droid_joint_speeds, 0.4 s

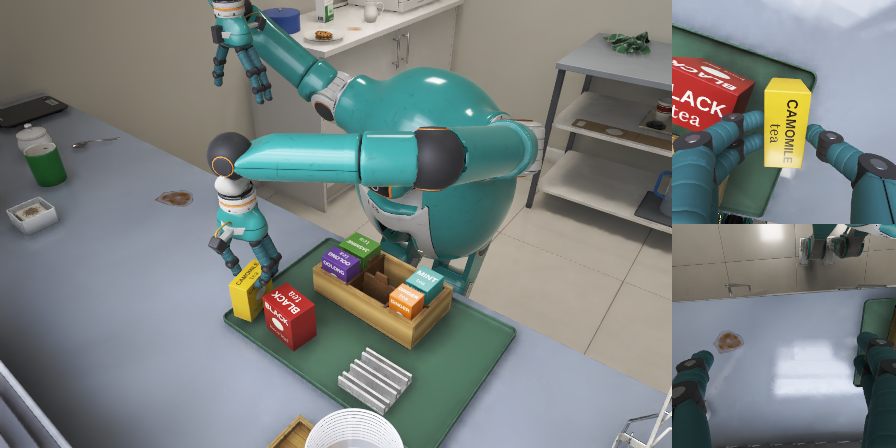R joints -3 126 72 105 -43 114 145, 308 -286 305, 0 0 -100, 0 100 0, 126, tips 0 -75 146, 12 74 147, -12 74 147. L joints 130 33 -91 68 -67 87 -14, 551 -17 98, 0 0 -100, 27 -96 0, 36, tips 0 28 146, 12 -25 147, -12 -26 147. Torso joints 419. Base. Camera 951 548 688, -61 -54 -59, -65 76 -2

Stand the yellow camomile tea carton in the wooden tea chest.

[0.00, 0.01, 0.00, 0.00, 0.00, 0.00, 0.00, 0.00, 0.000, 0.000, 0.000, 0.000, 0.000, 0.000, 0.000, 0.000, 0.000, 0.26, 0.11, 0.11, -0.10, 0.15, 0.32, 0.16, 0.85, 0.000, -0.024, -0.007, 0.000, 0.008, -0.004, 0.000, 0.017, -0.005, 0.000, 0.000, 0.000, 0.000]
